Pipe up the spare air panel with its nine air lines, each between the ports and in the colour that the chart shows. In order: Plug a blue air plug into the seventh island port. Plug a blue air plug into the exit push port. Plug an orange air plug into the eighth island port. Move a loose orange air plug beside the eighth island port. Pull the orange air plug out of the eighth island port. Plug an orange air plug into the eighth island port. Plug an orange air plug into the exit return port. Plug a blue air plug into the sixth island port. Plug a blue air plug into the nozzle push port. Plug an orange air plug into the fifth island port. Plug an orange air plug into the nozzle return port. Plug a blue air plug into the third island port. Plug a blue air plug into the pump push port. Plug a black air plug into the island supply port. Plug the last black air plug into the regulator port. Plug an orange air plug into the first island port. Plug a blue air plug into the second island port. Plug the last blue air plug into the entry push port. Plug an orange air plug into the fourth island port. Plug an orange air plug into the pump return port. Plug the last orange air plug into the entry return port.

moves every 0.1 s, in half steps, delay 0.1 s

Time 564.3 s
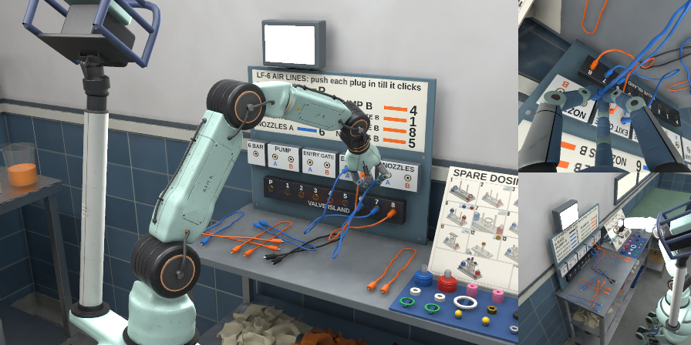C519 R574645661528583549413500550005t500479645i504502646m494501647e488572583

R526506542502500500500t500531481i463478458m541479455
R512502521t500529483i465479462m539480459
Rt500523488i470482471m534482468
Rt500521489i471483474m533483471
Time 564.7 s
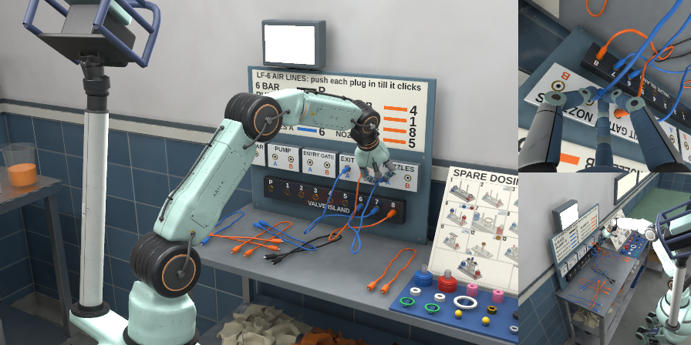C519 R580647671528583549413500549004t500480645i503503646m494501647e495581590

R500498500
hold
hold
hold
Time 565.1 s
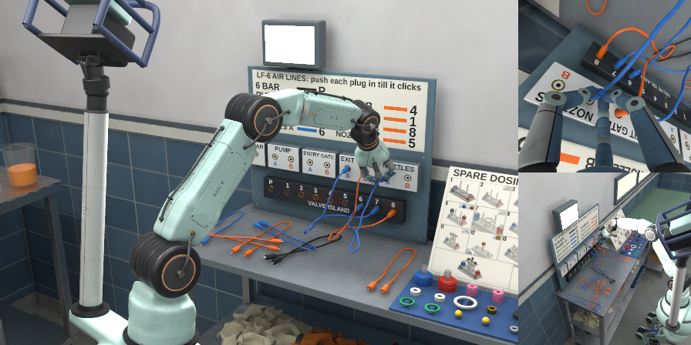C519 R580646672528582549413500550005t500479645i504503646m494501648e495581590

hold
hold
R507500505498498500500
R511498509496494502500
R511500511
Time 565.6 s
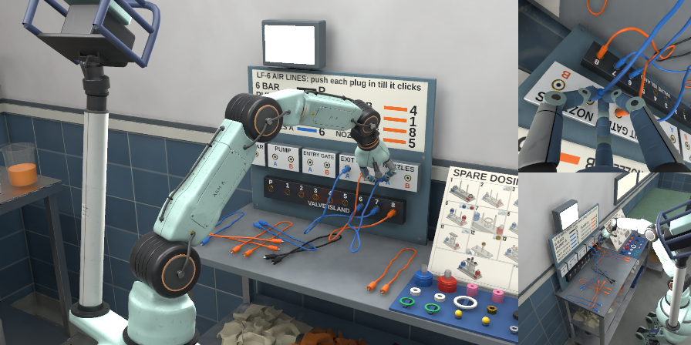C519 R581646672527583549413500548005t500479645i504503646m494501648e497583591

R509500511
R505502512
R505500512
R507500511t500523488i470482471m534482468
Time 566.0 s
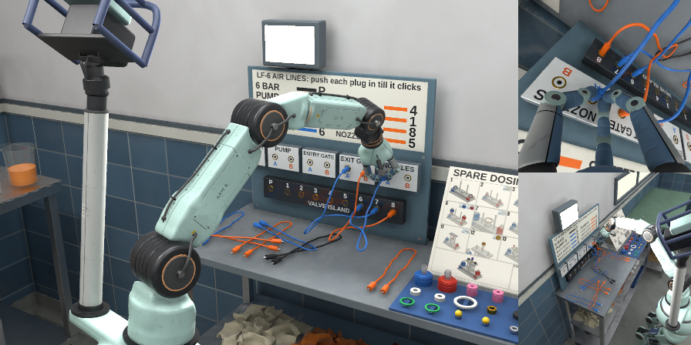C519 R583646674526583549412500547004t500479645i504503646m494501648e498585592

R507502511t500526485i467480466m537481463
Rt500529483i464479461m539479458
R505502510t500530481i463478458m540479455
hold
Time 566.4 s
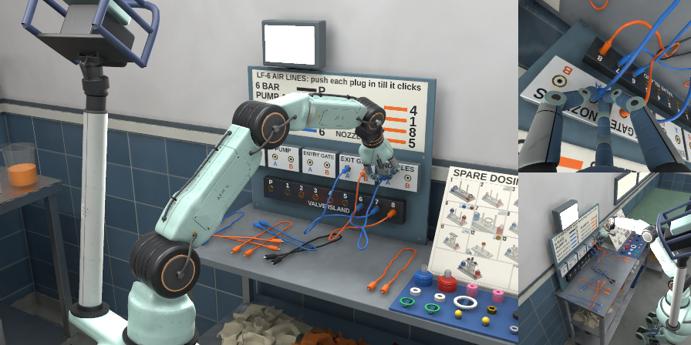C519 R583646675526584548412500547004t500480645i504503646m495501647e499586593

hold
Rt500529482
hold
Rm540478455
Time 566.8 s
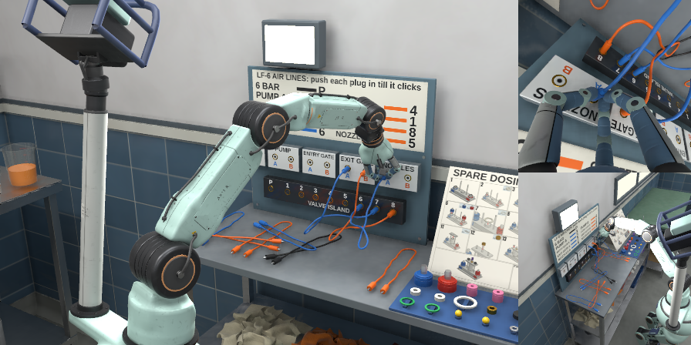C519 R583646675526584548412500548003t500481644i504503646m495502647e499586593

hold
R507502507
R509502509500496500500
R509500511
R509502513t500528483
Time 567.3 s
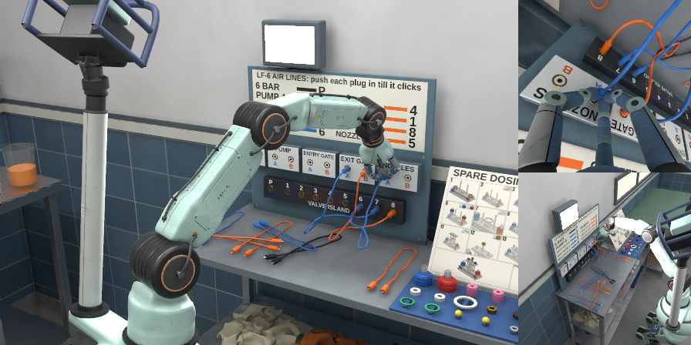C519 R584646675525584548411500546003t500481644i504503646m495502647e500587593

R509502513
R507502511
R509502511
hold
